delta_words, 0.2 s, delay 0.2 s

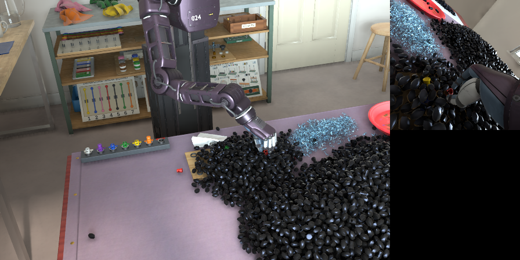R 171 696 1087, 4 100 3, 88 -2 -47, 7, tips 12 25 104, 13 53 105, 5 37 63, -8 34 56, -18 33 50. Base. Camera 733, -3 49 87, 100 7 0

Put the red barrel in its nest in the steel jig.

R down 6 tipaway 0 open 1t500500500i500500500m499500499r500500500l499500499 B500500500
